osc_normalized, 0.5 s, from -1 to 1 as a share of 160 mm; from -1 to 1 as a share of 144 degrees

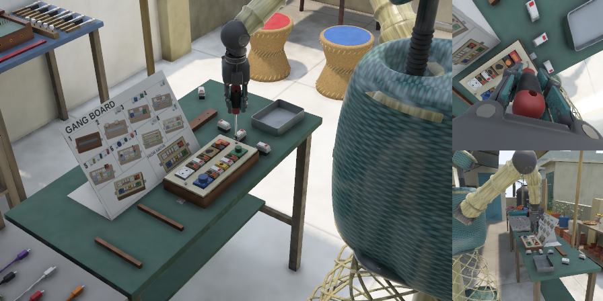R 587 -185 997, 0 0 -100, -83 -55 0, 29. Base. Camera -111 1146 1905, 39 -71 -59, -88 -47 -2

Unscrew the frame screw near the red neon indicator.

[-0.016, -0.003, -0.002, -0.001, 0.001, -0.403, 1.00, 0.000, 0.000, 0.000]
